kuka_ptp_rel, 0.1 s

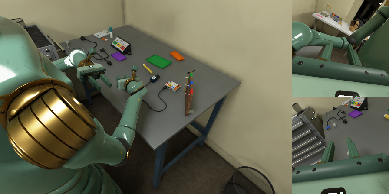R joints 23 -4 -33 84 -132 55 -64, 474 147 117, 28 92 -26, 93 -33 -16, 34. L joints 10 37 -29 132 -98 63 -59, 293 20 236, -6 -99 -13, -97 2 24, 38. Torso joints 355. Base. Camera 46 -457 660, 52 50 -69, 70 -71 1

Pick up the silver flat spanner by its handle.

R: PTP_REL {A1 1.06, A2 -1.61, A3 -1.42, A4 -2.37, A5 -5.60, A6 -1.10, A7 3.51}
L: PTP_REL {A1 0.06, A2 0.00, A3 0.03, A4 0.03, A5 0.01, A6 0.02, A7 0.07}
